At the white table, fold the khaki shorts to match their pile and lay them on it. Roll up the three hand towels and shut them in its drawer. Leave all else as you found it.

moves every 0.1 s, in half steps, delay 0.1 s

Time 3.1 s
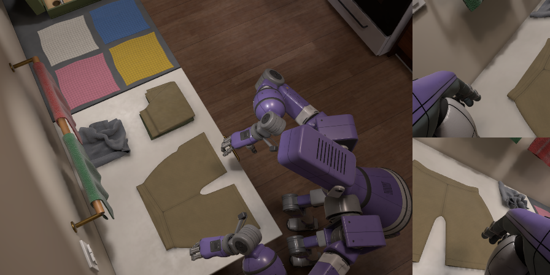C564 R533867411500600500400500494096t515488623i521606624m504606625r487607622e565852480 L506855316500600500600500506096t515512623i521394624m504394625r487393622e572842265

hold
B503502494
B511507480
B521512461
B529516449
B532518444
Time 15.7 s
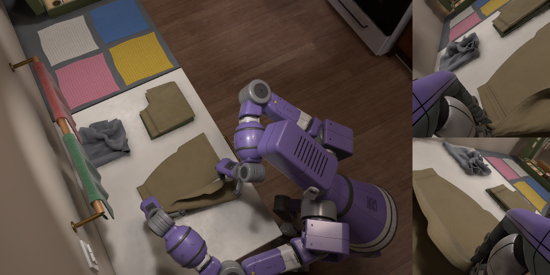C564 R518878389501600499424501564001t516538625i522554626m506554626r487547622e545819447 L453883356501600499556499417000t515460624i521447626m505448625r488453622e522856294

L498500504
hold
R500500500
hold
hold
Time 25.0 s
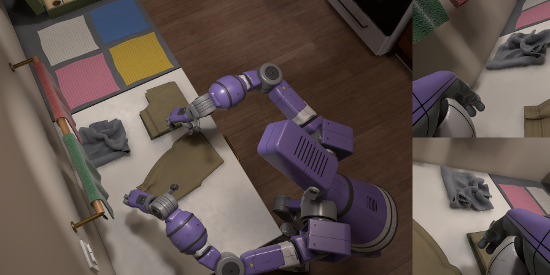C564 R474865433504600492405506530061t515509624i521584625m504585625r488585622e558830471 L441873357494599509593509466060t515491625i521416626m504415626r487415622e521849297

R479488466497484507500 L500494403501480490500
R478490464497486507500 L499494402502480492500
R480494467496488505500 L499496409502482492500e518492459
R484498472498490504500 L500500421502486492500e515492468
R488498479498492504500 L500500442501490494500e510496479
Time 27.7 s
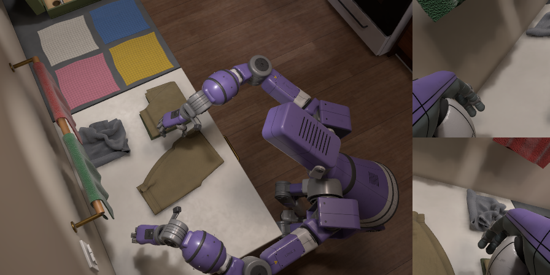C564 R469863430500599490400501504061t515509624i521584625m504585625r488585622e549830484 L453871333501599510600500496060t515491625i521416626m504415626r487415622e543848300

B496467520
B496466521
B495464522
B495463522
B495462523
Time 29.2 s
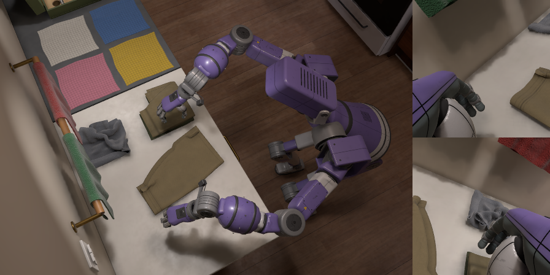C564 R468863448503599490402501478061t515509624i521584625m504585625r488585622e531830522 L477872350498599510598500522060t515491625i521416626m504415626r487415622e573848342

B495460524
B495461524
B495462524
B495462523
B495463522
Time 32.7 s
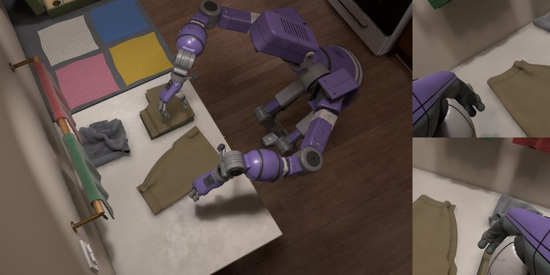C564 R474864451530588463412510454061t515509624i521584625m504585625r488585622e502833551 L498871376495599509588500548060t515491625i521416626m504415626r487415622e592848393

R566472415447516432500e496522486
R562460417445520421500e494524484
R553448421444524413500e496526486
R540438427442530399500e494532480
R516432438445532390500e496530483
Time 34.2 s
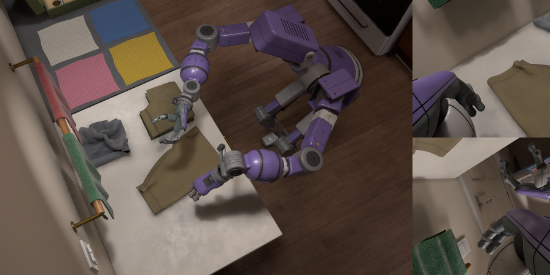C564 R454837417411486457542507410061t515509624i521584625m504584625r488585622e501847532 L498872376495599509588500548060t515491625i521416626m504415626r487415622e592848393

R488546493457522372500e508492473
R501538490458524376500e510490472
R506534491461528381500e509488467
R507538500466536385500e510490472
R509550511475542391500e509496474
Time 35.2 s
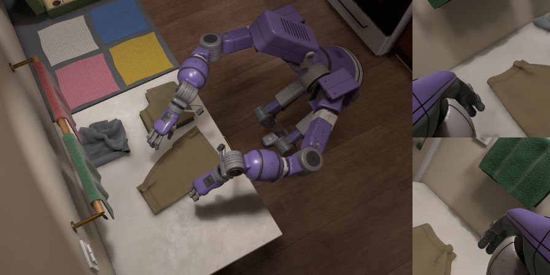C564 R459867423486596477432474432061t515509624i521584625m504584625r488585622e505846520 L498872376495599509588500548060t515491625i521416626m504415626r487415622e592848393

R512540528511518466500
R511530524509514474500
R509518518507510481500
R505512511505508489500
R502504503504504495500
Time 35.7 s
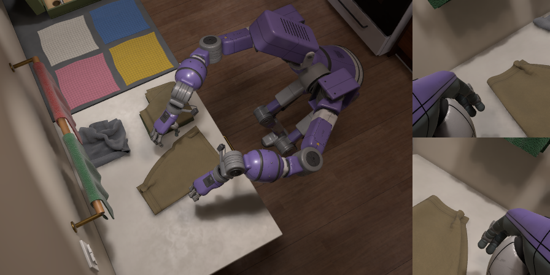C564 R463875430509598485419499442061t515509624i521584625m504584625r488585622e505847519 L498872376495599509588500548060t515491625i521416626m504415626r487415622e592848393

R501500502502500499500
hold
hold
R499502498t500501500i500499500m500499500r500499500 L498502501m500501500
R499508496t500504500i500498500r500497500 L496510505500498500500t500497500i500501500r500502500
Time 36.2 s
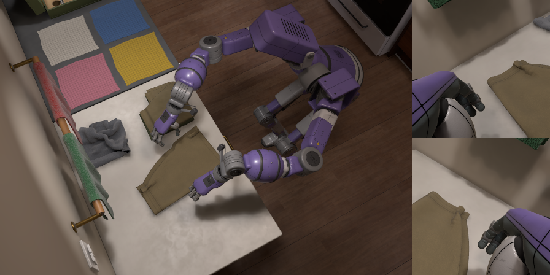C564 R463875430510599486418500443060t515509624i521584625m504584625r488585622e505847519 L498872376495599509588500548060t515491625i521416626m504415626r487415622e592848393

R503516493501500502500t500514499i500492500m500496499 L492520513t501483498i500509499m501505499
R505526489502500503500t500505500i500497500m500498500 L486530522498496501500t500498500i500501500m500501500r500502500
R506532484502500503500t500498500i500501500 L482538527498494501500t501484498i500510499m500506499
R507538481502500503500i500503500 L478544529498494501500t499507500i500497500m500499500
R507540481505500504500 L478548532500494500500m500499500
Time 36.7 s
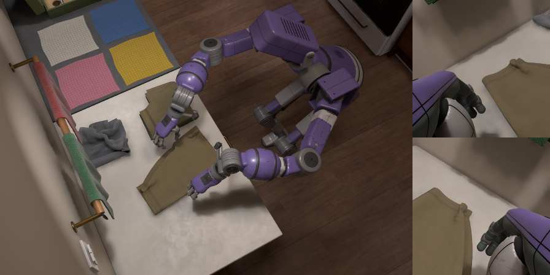C564 R465883426508599488418499442053t515513624i521582625m504582625r488582622e506850516 L494880382494600508585501552041t516478624i521424625m504420625r488417622e590852394

R505540482505500504500 L479548533500494500500t499510501
R507540481503500505500 L479550533498494501500
R504534485 L480542528498494501500
R506528487502500503500 L484534523498494501500
R503522491 L488524515
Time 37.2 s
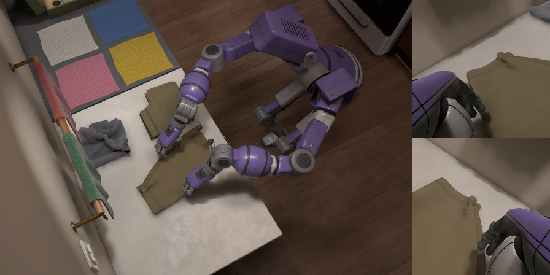C564 R466892422504600491418498443055t515512624i521582625m504582625r488582622e509854512 L488892390493600506582502557055t515488625i521418625m504418625r488417622e586857396

R503514493501500502500 L492518510500498500500
R501506497 L496508505
hold
hold
R502506499 L499506503
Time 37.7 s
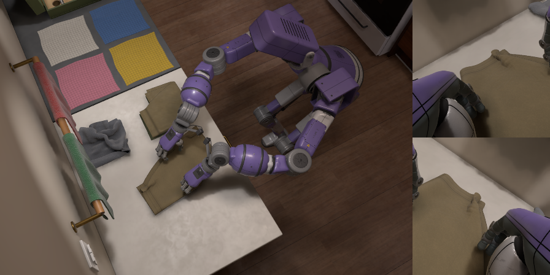C564 R466894421503600491418498442055t515512624i521582625m504582625r488582622e509855511 L487894391493600506582502557055t515488625i521418625m504418625r488417622e585858396

R503512498 L501512504
R503514498502500499500 L499514506
R504514499 L501514504e499498498
R504514499 L499514506501500497500
R503514501 L501512504
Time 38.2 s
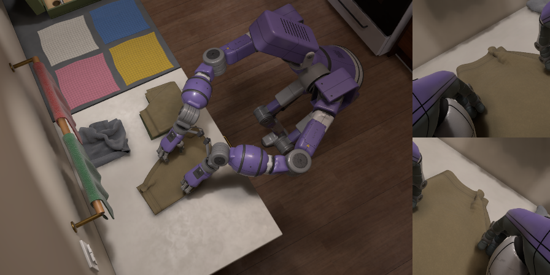C564 R467898421504600492418499443055t515512624i521582625m504582625r488582622e509857510 L487898392494600507582501558055t515488625i521418625m504418625r488417622e585859396

hold
R502502499
L500500500
hold
L498502501
R500504500 L498504501
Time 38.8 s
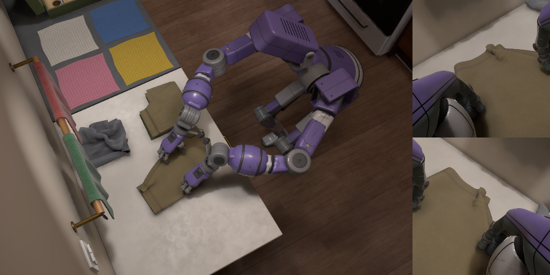C564 R467899421504600492418499443055t515512624i521582625m504582625r488582622e510858510 L487899393495600507582501557055t515488625i521418625m504418625r488417622e585859397

R500506500 L500506500
R500508500 L500508500
R500508500 L500508500
R500510500 L500510500
R501510497 L500508500
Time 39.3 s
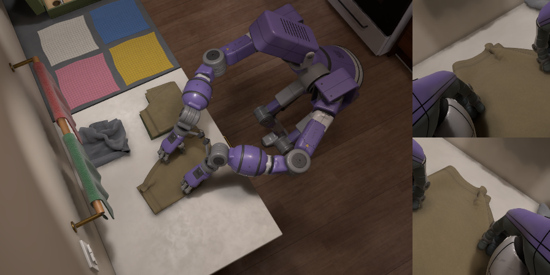C564 R467900421504600492418498443055t515512624i521582625m504582625r488582622e510859511 L487900393494600506582501557055t515488625i521418625m504418625r488418622e585860397

R501510497 L500508500
Lm500501500
R500510500 L500508500
Lr499500500
Rt500501501 L500510500t501500499
hold
Lt502500500m500501501
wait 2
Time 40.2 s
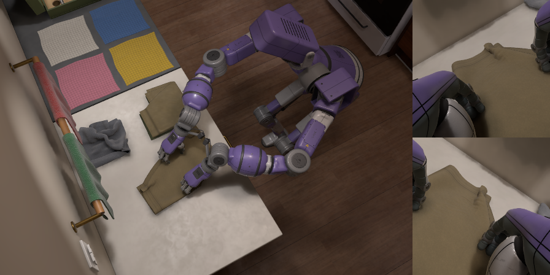C564 R467900421504600492418498443055t515512625i521582625m504582625r488582622e510859510 L487900393494600506582502557055t515488624i521418625m504418625r488418621e585860397

Rt500504500i500495500m500495500r500495500 Lt500495500i500505500m500505500r500505500
hold
Ri500495500r500495500 Lt500495500i500505500m500505500r500505500
Rt500505499i500495500m500495500r500495500 Lt500495500i500505500m500505500r500505500
Ri500495500m500495500r500495500 Lm500505500r500505500
Rt500505500i500495500r500495500 Lt500496500i500505500m500505500r500505500
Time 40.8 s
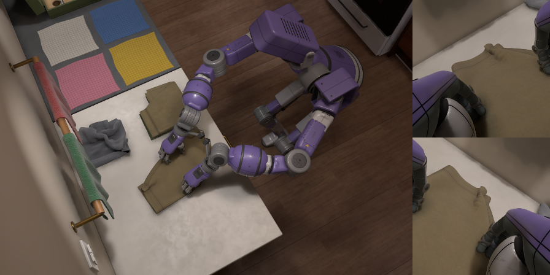C564 R467901421504600492418498442046t515514624i521574625m504576625r488574622e510859510 L487900393494600506582502557044t515484624i521426625m504424625r488425621e585860397

Rt500505500i500495500m500495500r500495500 L502512499t500496500i500504500m500505500r500505500
Rt500505500i500495500r500495500 Lt500495500i500504500m500505500r500505500
R500512500t500506500i500495500m500496500r500495500 L500510500i500504500m500505500r500505500
Ri500495500m500496500r500495500 Lt500495500i500504500m500504500r500505500
Rt500506500i500495500m500496500r500495500 Lt500495500i500504500m500504500r500505500
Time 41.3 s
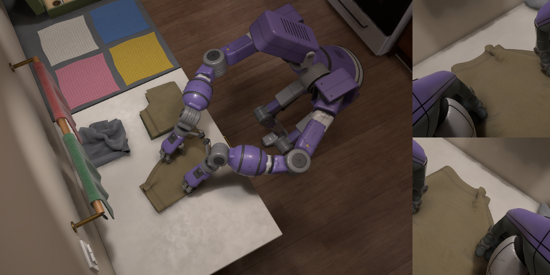C564 R468901421504600492418498442037t515517625i521568625m504571625r488566622e510859510 L487900393494600506582501557035t515481625i521432625m504430625r488432621e585860397

Rt500506500i500495500m500496501r500495500 Lt500494500i500504500m500504500r500505500
R497510499t500507500i500494500m500496501r500495500 Lt500494500i500505500m500504501r500505500
Rt500507500i500494500m500496500r500495500 Lt500493500i500505500m500504501r500505500
Rt500507500i500494500m500495500r500495500 Lt500493499i500505500m500504500r500505500
Rt500508500i500493500m500495500r500495500 Lt500493499i500505500m500505500r500505500
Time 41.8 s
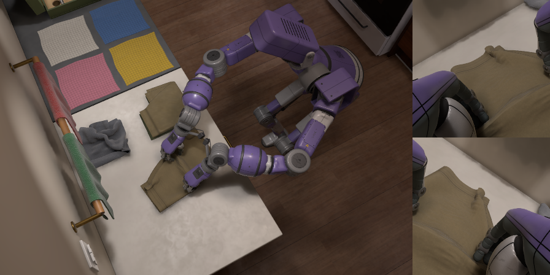C564 R468900421504600492418498442024t515523625i521560626m504564625r488558622e510859510 L487900393494600506582501557022t515475625i521439625m504436625r488439622e585860397

Rt500508499i500493499m500495500r500495500 Lt500493500i500505500m500505500r500505500
Rt500509499i500492499m500495500r500495500 Li500505500r500505500
Rt500508499i500493499m500495500r500495500 Lt500494500i500506500m500504500r500505500
Ri500494499m500495500r500495500 Lt500492499i500506499m500505500r500506500
Rt500502500i500493499m500495500r500494500 Lt500492499i500507499r500506500
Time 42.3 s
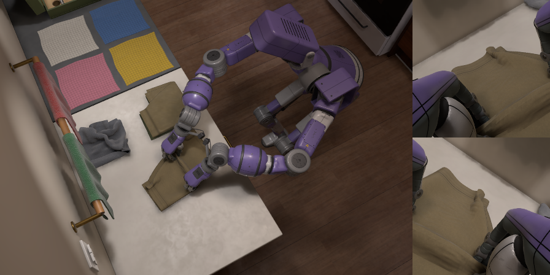C564 R468900421504600492418498442012t515528625i521553626m504558625r487551622e510859510 L487900393494600506582501557012t515471625i521445626m504442625r488445622e585860397

R498512501m500495500 Lt500497499i500507499m500505500r500506500
Rm500495500 Lm500505500r500506499
Ri500498499m500495500 Li500507498m500505500
Rm500495500 Lm500506499
R501512502m500494500 L502510499i500503499m500506499
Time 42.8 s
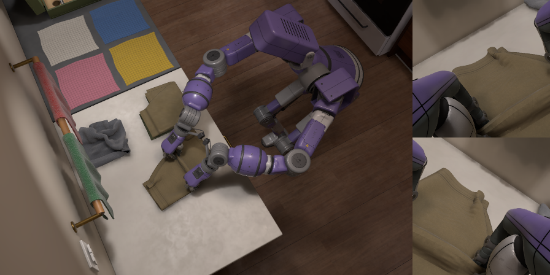C564 R467900421504600492418498442009t515526625i521548625m504552626r487547622e510859510 L487900393494600506582501557008t515472625i521450626m504447626r487452622e585860397

Rt500514497i499494498m500497498 Li500501500m500506500r500501500
Rt502530490i498486494m500494496 Lt502481495i499509497m501504498
Rt505544481i497479489m501490494 L502512499t504466487i497519491m501508495
R498510501t506546477i497476486m501489493 Lt506454477i496526486m501512492
hold
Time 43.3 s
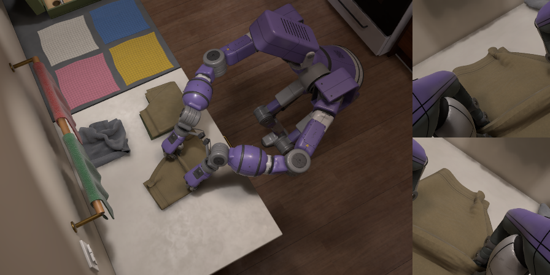C564 R468900421504600492418498442004t515530625i521548625m505550625r487547622e510859510 L487900393494600506582501557004t515469625i522451625m505449625r487452622e585860397

Lt505457478m500513493
Rm500488494 Lt505457478
R497512499
Rt505543478 Lt506456478i496526486m501514493
hold
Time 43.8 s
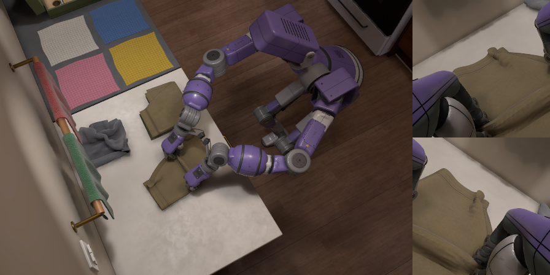C564 R468900421504600492418498442004t516531624i521549625m508550625r487547622e510859510 L487900393494600506582501557003t515468624i522450625m503450625r487451622e585860397

hold
hold
L499510498
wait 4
R500510500
hold
L500512500
R499512498
L499510498
hold
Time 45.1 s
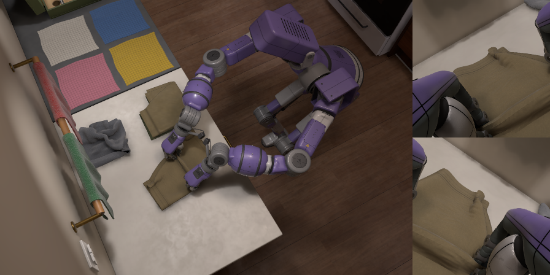C564 R468900421504600492418498443004t516531624i521549625m508550625r487547622e510859510 L487900393494600506582501557003t515468625i522450626m505449626r487451622e585860397

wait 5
R497502499 L500502500500500500500
R498492501500500500500 L500492500
R500476500 L499478498499500503500
R500462500499500503500 L500464500
R500456500498500504500 L502456499498500504500
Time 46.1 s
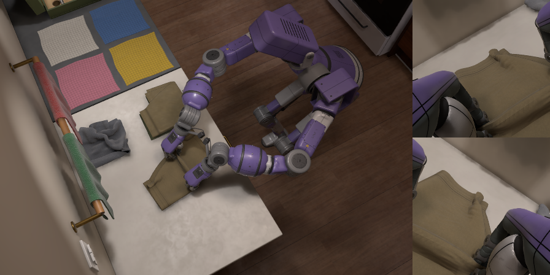C564 R467896421503600492418498443004t516531624i521549625m508550625r487547622e509857510 L487896393493600506582503557003t515468625i522450626m505449626r487451622e585859396

R498452501 L502452499
R498452501497500502500 L500452500498500504500
R501450502498500504500 L500452500498500504500
R501454502498500504500 L502452499498500504500
R500450500498502504500 L499450498498502504500e502472499
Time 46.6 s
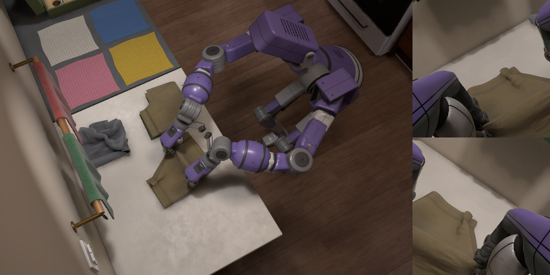C564 R467884421500599490418494443004t516531624i521549625m508550625r487547622e509851511 L487884393490599504582506557003t515468625i522450626m505449626r487451622e586854396

R501452502498502504500 L499452498497502502500
R501450502498502504500 L499450498497502502500
R499452503498504504500e501470502 L498452501498502504500
R498452501496504505500 L497452499496504505500
R501452502496502505500 L497452499496504505500
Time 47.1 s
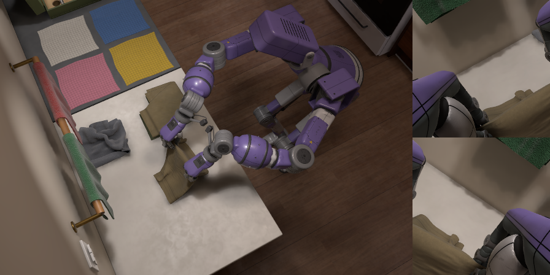C564 R467870421496599487417489445004t516531624i521549625m508550625r487547622e509844512 L486870393486599501583511555003t515468625i522450626m505449626r487451622e585848396

R499454503498502504500 L497454499498502504500
R498452504498504504500 L496452501498504504500
R497452507498504504500 L492452503498504504500
R493450512498504504500t505543478 L490448507498504504500
R488448515498504504500 L486448512498504504500
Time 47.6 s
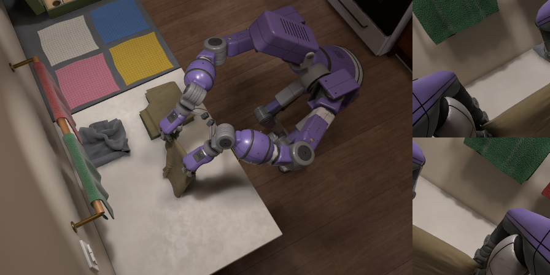C564 R467858422492599485416485448004t515531624i521549625m508550625r487547622e510838512 L485858393483598500584515552003t515467625i522450626m505449626r487451622e583843398

R483450518498504504500 L482450517496504505500
R483454521496504505500 L481456518496504505500e484470516
R484466523 L480466521498504504500
R483476526498502504500 L478476522498502504500
R482486527498502504500e489490527 L480486523498502504500
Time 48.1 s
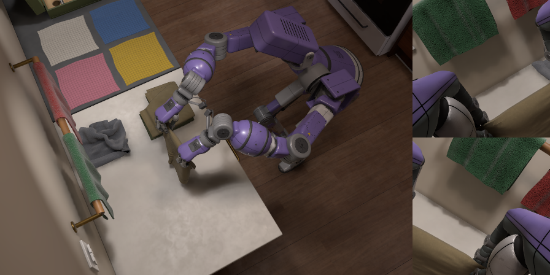C564 R462846428488598483415480451004t515531624i521549625m509551626r487547622e509834515 L479846398478598498585520549003t515467625i522450626m505449626r487451622e578836403

R480492528498502504500 L478492524498502504500
R478494529498502504500 L477494527498502504500
R475496534499502503500 L475494531t505457477
R474496537499502503500 L473494535499502503500
R473496539 L471496539499502503500
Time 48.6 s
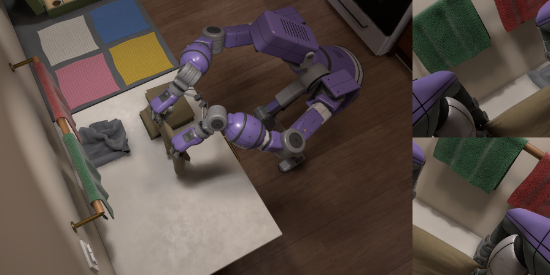C564 R457844435484597482415477453004t515531624i521550625m509551626r487547622e506834523 L473844405476597497585523547003t515467624i522450626m505449626r487451622e573835408

R472496541499500503500 L472498541498502504500
R471498543498500504500 L472496541
R471498546 L470496542499500503500
R470496544498502501500 L470496544499500503500
R470496544499502503500 L470498544498502504500
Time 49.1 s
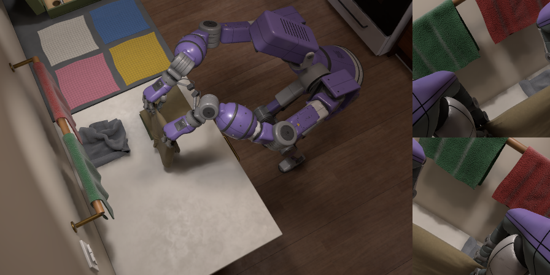C564 R449844447482596480415475454004t515532624i521550625m509551626r487547622e503836532 L465843417473596496585525546003t516467624i522450626m505449626r487451622e566834415

R470498544499502503500 L470498544
R470500544e494502538 L470500544e478490536
R470500544499500503500 L470500544499500503500
R471498543498500504500 L470498542498500504500
R473500542 L473498539498500504500
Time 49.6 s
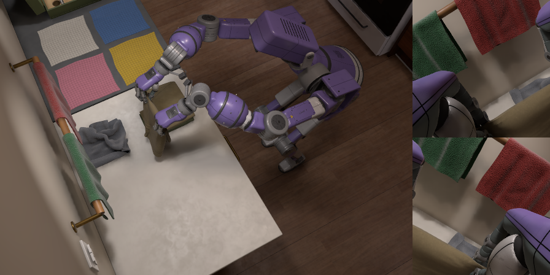C564 R441843459479596480415472455004t515532624i521550625m509551626r487547622e501837541 L457843429471596495585528545003t515467624i522450626m505449626r487451622e559832425

R475500541498500501500 L473500539498500504500
R473500539498500504500 L473500539
R472500541 L473500539498500504500
R472502541498500504500 L473502539e483490543
R475504541 L473504539499500503500e485486546
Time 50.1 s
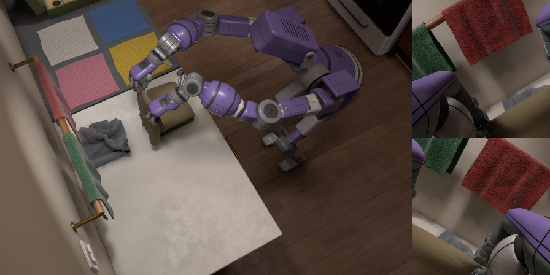C564 R433843470477595478416469456004t515532624i521550625m509551626r487547622e500839549 L449844440469595493584531544003t516467624i522450626m505449626r487451622e554831436

R475504541499500503500 L475502538498500504500m500515491e490482546
R477504534499500503500 L477504534e491488547
R480500528 L482500527499500503500
R487500521499500503500 L487500521
R491502516 L492502513
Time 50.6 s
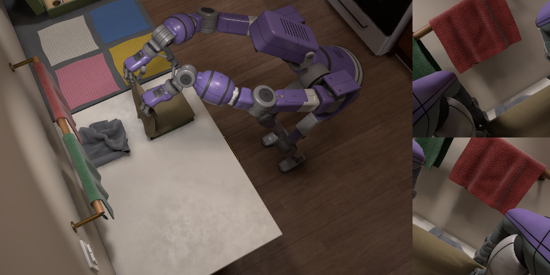C564 R427844478475594477416467456004t515532624i521550625m509551626r487547622e500841554 L443844448466594493583533544003t515467624i522449626m504449626r487451622e551829448

L494500506498500501500
L498500501
hold
hold
hold
